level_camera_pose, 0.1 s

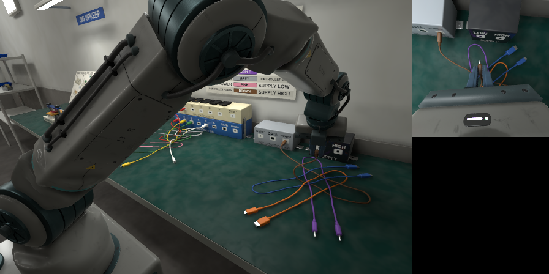R 290 313 549, 20 91 37, 88 0 -47, 10. Base. Camera 382, -4 40 92, 100 9 0
R572578387520591537588500453010 B500500500

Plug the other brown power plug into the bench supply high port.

R582581385526591533578500438000
